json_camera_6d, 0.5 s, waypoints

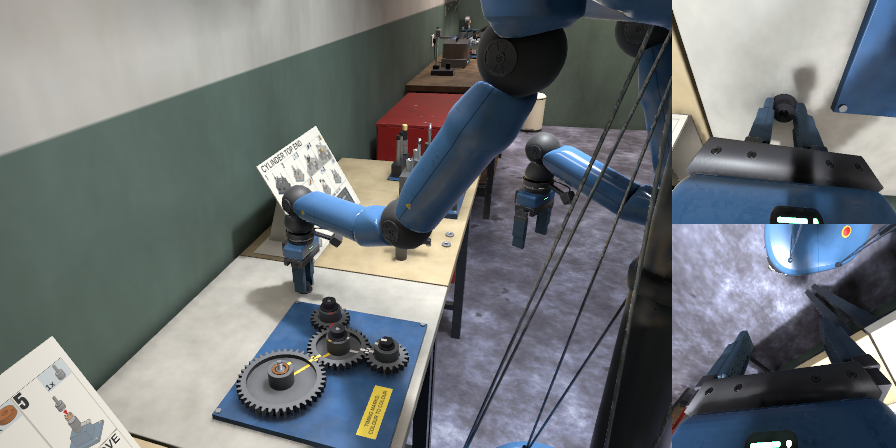R 482 29 1260, 4 90 43, -76 31 -57, 94. L -79 149 1266, 3 90 43, -41 40 -82, 29. Base. Camera 697, -4 -90 -43
{"right": {"position": [0.482, 0.029, 1.260], "rotation": [0.650, 0.307, -0.696, -0.759, 0.307, -0.574], "gripper": 0.094}, "left": {"position": [-0.079, 0.149, 1.266], "rotation": [0.910, 0.151, -0.387, -0.414, 0.404, -0.816], "gripper": 0.029}, "base": [0.000, 0.000, 0.000]}

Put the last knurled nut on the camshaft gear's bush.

{"right": {"position": [0.482, 0.029, 1.260], "rotation": [0.650, 0.307, -0.695, -0.759, 0.307, -0.574], "gripper": 0.094}, "left": {"position": [-0.082, 0.130, 1.234], "rotation": [0.987, 0.034, -0.154, -0.154, 0.431, -0.889], "gripper": 0.019}, "base": [0.000, 0.000, 0.000]}
